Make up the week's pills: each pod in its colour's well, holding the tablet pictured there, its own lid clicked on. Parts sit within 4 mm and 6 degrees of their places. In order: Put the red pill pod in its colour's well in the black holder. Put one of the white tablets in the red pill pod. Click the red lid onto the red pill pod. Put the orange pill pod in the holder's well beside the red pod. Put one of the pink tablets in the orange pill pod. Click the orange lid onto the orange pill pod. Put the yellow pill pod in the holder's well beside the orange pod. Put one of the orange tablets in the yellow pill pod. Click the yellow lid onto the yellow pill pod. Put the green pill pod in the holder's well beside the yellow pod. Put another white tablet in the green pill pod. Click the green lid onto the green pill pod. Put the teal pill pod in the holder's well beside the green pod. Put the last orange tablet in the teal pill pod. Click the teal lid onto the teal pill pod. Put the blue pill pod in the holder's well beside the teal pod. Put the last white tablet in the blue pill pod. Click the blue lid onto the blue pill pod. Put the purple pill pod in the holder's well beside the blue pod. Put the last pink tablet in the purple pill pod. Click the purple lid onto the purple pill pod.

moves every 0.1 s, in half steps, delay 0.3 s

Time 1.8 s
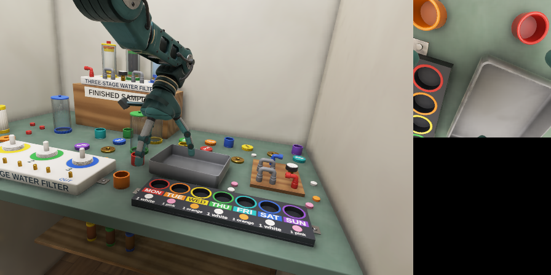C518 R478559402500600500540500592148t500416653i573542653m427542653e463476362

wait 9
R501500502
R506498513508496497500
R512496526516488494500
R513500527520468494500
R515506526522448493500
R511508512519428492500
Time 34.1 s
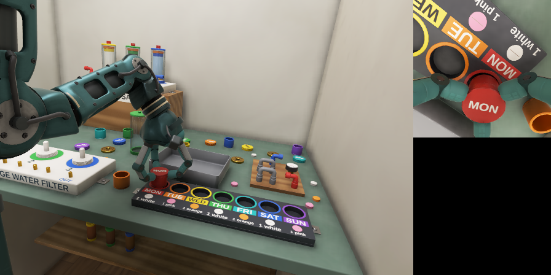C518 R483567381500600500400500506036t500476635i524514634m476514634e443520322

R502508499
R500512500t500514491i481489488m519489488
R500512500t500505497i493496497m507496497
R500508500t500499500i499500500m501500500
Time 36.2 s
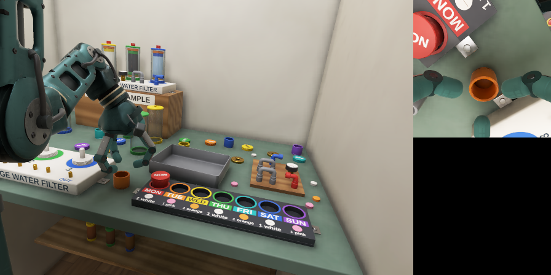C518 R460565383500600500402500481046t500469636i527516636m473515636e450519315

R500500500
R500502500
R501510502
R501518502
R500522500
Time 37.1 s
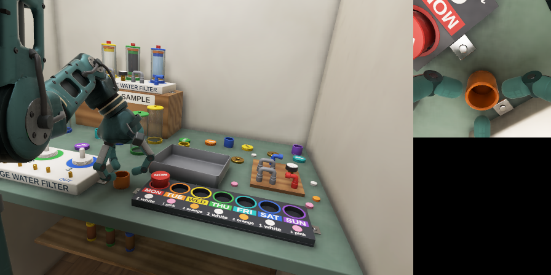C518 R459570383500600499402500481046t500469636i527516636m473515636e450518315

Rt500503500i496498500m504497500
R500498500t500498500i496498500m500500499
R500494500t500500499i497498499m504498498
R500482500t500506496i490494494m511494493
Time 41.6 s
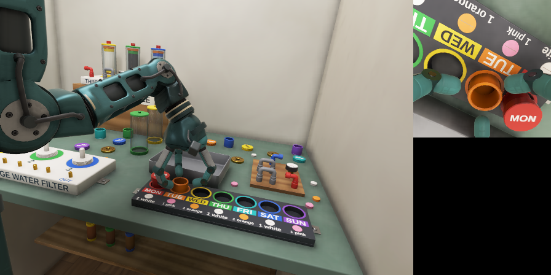C518 R497567379500600499403500523058t500464643i533519645m467519645e444521328

R622488532478468500500
R618506529480468499500t500497500
R595526523483474499500t500498500
R566538516488480501500
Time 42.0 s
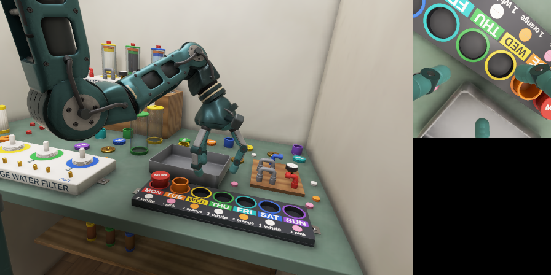C518 R517557384502599487400503507082t500451652i543525652m456525653e455520343

R533540509
R509532503499496498500
R498520501
hold
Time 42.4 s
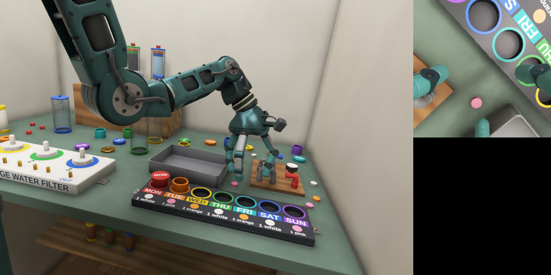C518 R535563388504597476401501489084t500449652i543525652m456525653e468516354

hold
hold
R500506500
R499512498
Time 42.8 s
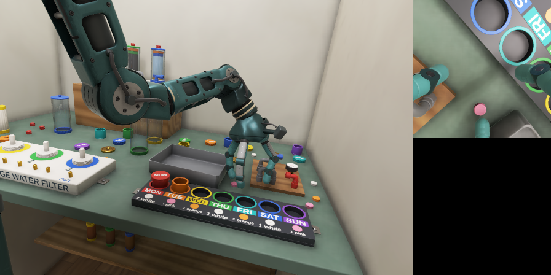C518 R535566388505597476401502489084t500449652i543525652m456525653e468516354

R497514499
R498512501
R500508500
R502504499
R504504495
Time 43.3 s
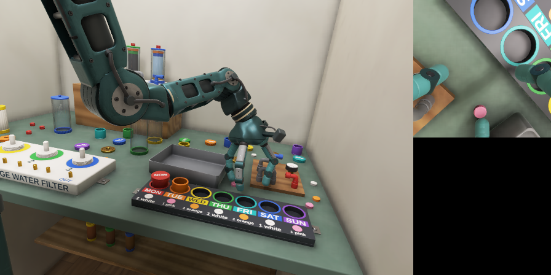C518 R535568388505597476401502489084t500449652i543525652m456525653e468516354

R508502490
R510500486
R509500484
R510500486
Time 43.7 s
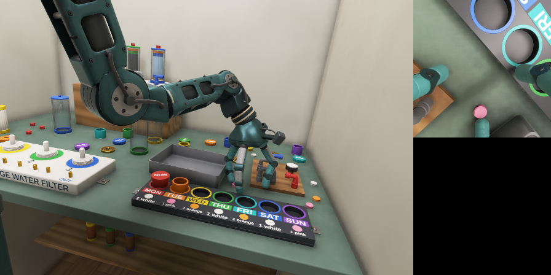C518 R535570388505597476401502489084t500449652i543525652m456525653e468516354

R509498489
R506490494
R501484497
R498480501502504499500
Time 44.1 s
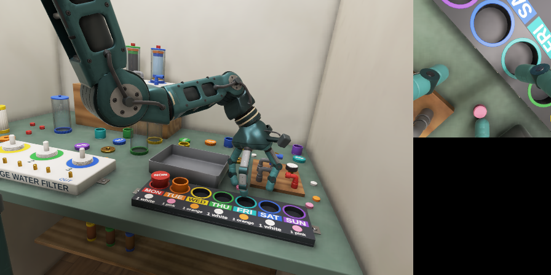C518 R538570385504597476401502489084t500449652i543525652m456525653e468516353

R495480503504508499500t500503500i498499500m502499500
R492484510512522497500t500508497i493496496m507496497
R487492516519538497500t500512492i490494491m510494492
R483502521523550499500t500511490i490494490m510494490
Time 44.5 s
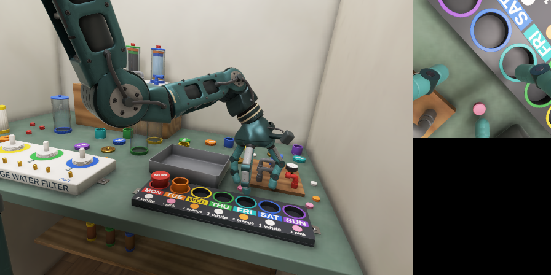C518 R538567384505597477401502490084t500449652i543525652m456525653e468516353

R481510522523552499500t500512487i490494488m510494487
R486526519520544501500t500511492i490494492m510494491
R489538512516532502500t500508495i491495495m509495494
R494534506508518502500i492495498m508495498
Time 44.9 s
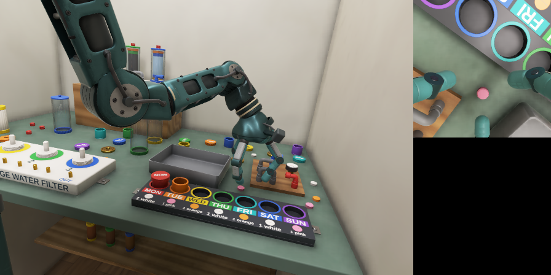C518 R535565388502599489401504515061t500461645i533519645m466519646e468516353

R497524502503506501500t500502499
R499512503t500503500
Rt500505500m502499500
R500500500t500501499i495497498m505497498
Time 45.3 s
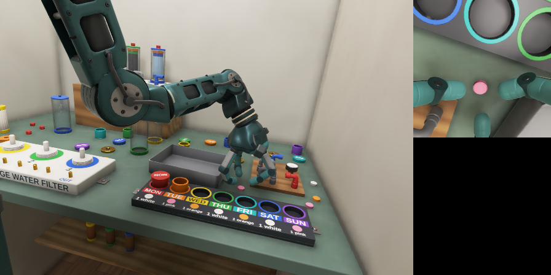C518 R533572391500600500408500540036t500472637i522513637m477513637e468516353

Rt500501500i499500500m501500500
R502500499t500502499i497498499m503498499
R503506498t500503500i502501501m498501501
R504510499t500502500
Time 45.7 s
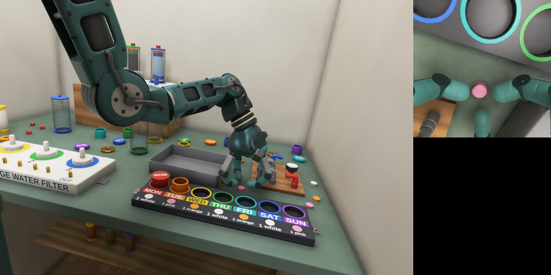C518 R533573391500600500408500540028t500476636i518511636m482511636e468516353

R504514499
R502514499t500502500i498499500m502499500
R500510500t500505500i496498500m504498500
R498506501
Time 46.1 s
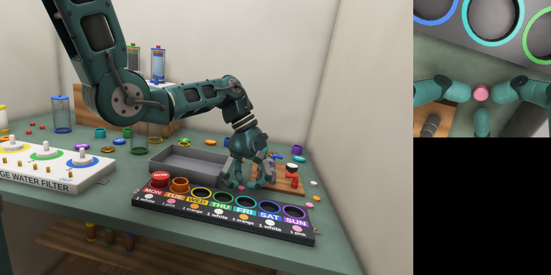C518 R533574391500600500408500540025t500478636i518510636m482510636e468516353

Rt500504500i496498500m504498500
Rt500504500i496498500m504498500
Ri496498500m504498500
Rt500504500i498499500m502499500
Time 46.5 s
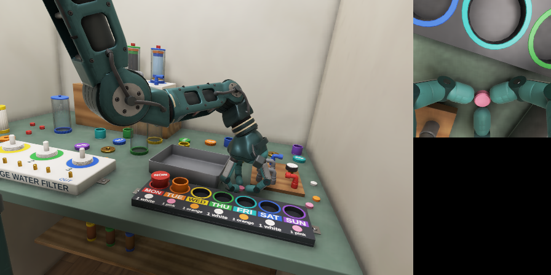C518 R533577391500600500408500540019t500482636i515509636m484509636e469516354

Rt500501499i497498498m503498498
R499496498t500501498i496497496m505497496
R499486498
R497472499t500502498
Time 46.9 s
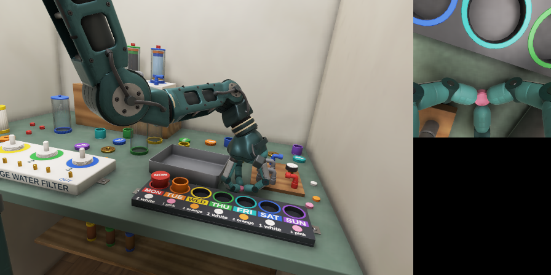C518 R533577391500600500408500540013t500485637i513507637m487508637e469516354

R482450495500498500500t500503498i495497497
R463436488500494500500m505497496
R432438478500490500500t500504497i494497496m506497496
R403450471500484500500t500505497i493496495m507496495
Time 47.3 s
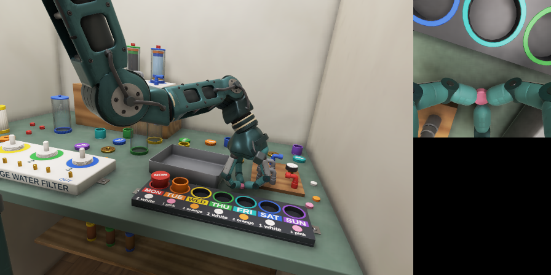C518 R533573391500600500408500540013t500485636i512507636m488507636e468516353

R390474465500480500500
R393494466498478501500
R405508469499480503500
R421516476499482503500
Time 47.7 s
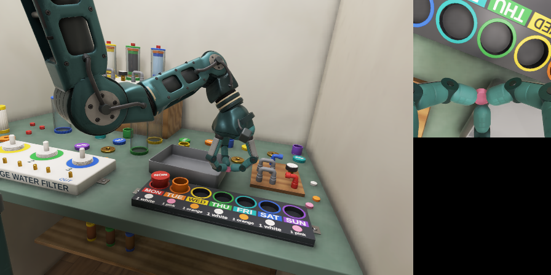C518 R520561386501600500406500533013t500485636i512507636m488507636e458519346

R447528485499488503500
R470534491501492502500
R488532496
R496524498
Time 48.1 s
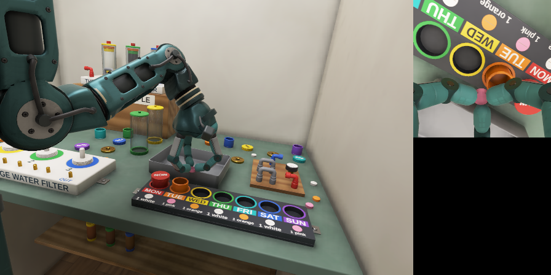C518 R499561380500600500402500518013t500485636i512507636m488507636e445521331

R500514500
R500504500
hold
hold
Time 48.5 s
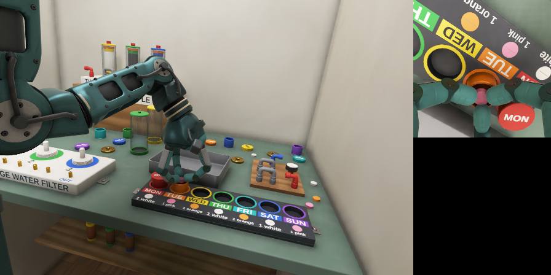C518 R495568378500600500401500515013t500485636i512507636m488507636e442520326

Rt500503498i496497497m504498497
Rt500500501i499500500m501500500
Rt500499500i501500500m499501500
Rt500498500i502501500m498501500
Rt500497500i503502500m497502500
Rt500496500i503502500m497502500
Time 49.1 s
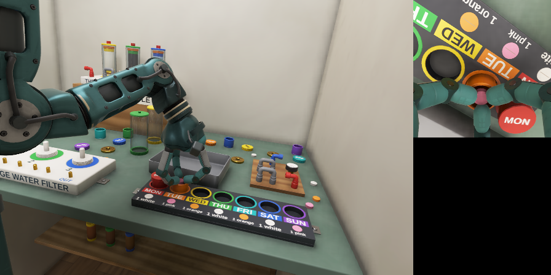C518 R495568378500600500401500515013t500485636i512507636m488507636e442520326

Rt500494500i505503500m496503500
Rt500494501
Rt500496501i503502501
Rt500499501
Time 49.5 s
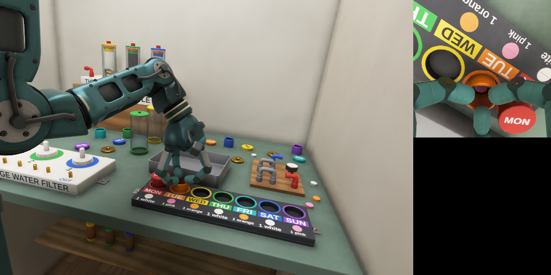C518 R495568378500600500401500515019t500481636i515509636m485509636e442520326

Rt500500501
hold
R499496503t500501500
R497486507
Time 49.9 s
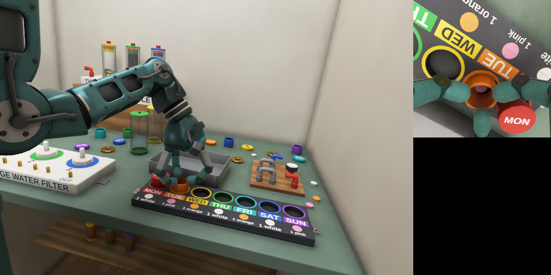C518 R495568378500600501401500515026t500477636i518511636m482510636e442520326

R496476512t500501500
R496470515
R494472513
R497480509
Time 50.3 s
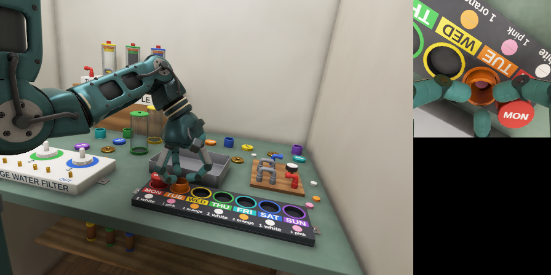C518 R495566379500600500401500515026t500478636i519511637m482510636e443520327

R498490504
hold
R500498500
hold
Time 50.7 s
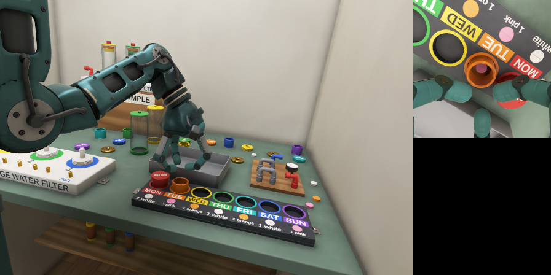C518 R494561382500600501401500515026t500479636i519511637m482510636e444521329

hold
R500486500t500494500i505503500m495503500
R501468502t500489500i510506500m490506501
R504444507499496498500t500489501i509505501m490506502
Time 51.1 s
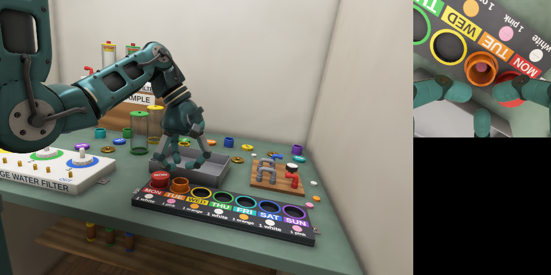C518 R494561382500600500401500515026t500479636i519511637m482510636e444521329

R506422513497492499500i506504501
R510404529498482501500
R517396547501470502500
R527406566500458500500
